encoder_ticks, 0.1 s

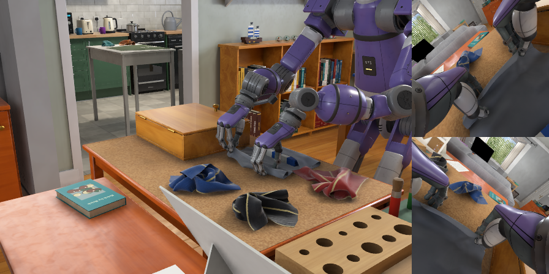R joints 58 12 -38 78 9 -64 30, 618 -67 818, 7 0 -100, 99 10 7, 0, tips 15 38 125, 22 51 126, 3 46 125, -12 47 122. L joints 55 12 -32 78 13 -65 20, 600 82 796, -1 0 -100, -99 17 1, 38, tips 15 -20 125, 21 -73 126, 4 -73 125, -13 -73 122. Torso joints 454. Base. Camera 1370 905 1239, -53 -79 -30, -83 56 -1
2713,2183,1618,2935,2156,1318,2393,0,15,38,125,22,51,126,3,46,125,-12,47,122,2673,2179,1681,2931,2199,1310,2278,38,15,-20,125,21,-73,126,4,-73,125,-13,-73,122,454,0,0,2048

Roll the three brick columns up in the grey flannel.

2714,2183,1618,2933,2156,1319,2392,0,19,70,109,19,30,116,5,38,120,-12,47,122,2673,2177,1681,2921,2198,1320,2277,38,15,-20,125,22,-74,126,4,-73,125,-13,-73,122,454,0,0,2048
